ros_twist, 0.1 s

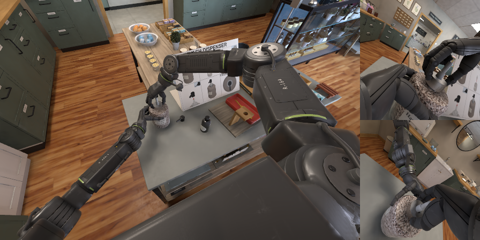R 560 -122 1003, 0 -3 -100, 11 99 -3, 35, tips 13 16 104, 20 64 105, 5 63 105, -8 33 51, -17 33 46. L 560 -108 958, 20 -95 -26, -98 -20 0, 81, tips 13 13 102, 18 -89 104, 3 -87 105, -10 -85 103, -23 -83 88. Base. Head -25 54. Camera 119 -31 1482, 53 -25 -81, -42 -91 0

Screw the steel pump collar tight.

right_twist: {linear: {x: -0.001, y: 0.004, z: -0.002}, angular: {x: 0.02, y: -0.01, z: -1.41}}
right_gripper: {position: 0.020}
right_thumb: {thumb_x: 0.000, thumb_y: 0.000, thumb_z: 0.000}
right_index: {index_x: 0.000, index_y: 0.000, index_z: 0.000}
right_middle: {middle_x: 0.000, middle_y: 0.000, middle_z: 0.000}
right_ring: {ring_x: 0.000, ring_y: 0.000, ring_z: 0.000}
right_little: {little_x: -0.001, little_y: 0.001, little_z: -0.009}
left_twist: {linear: {x: 0.000, y: 0.000, z: 0.000}, angular: {x: 0.00, y: 0.00, z: 0.00}}
left_gripper: {position: 0.074}
left_thumb: {thumb_x: 0.000, thumb_y: 0.000, thumb_z: 0.000}
left_index: {index_x: 0.000, index_y: 0.000, index_z: 0.000}
left_middle: {middle_x: 0.000, middle_y: 0.000, middle_z: 0.000}
left_ring: {ring_x: 0.000, ring_y: 0.000, ring_z: 0.000}
left_little: {little_x: 0.000, little_y: 0.000, little_z: 0.000}
cmd_vel: {linear: {x: 0.000, y: 0.000}, angular: {z: 0.00}}
head: {pan: 0.00, tilt: 0.00}
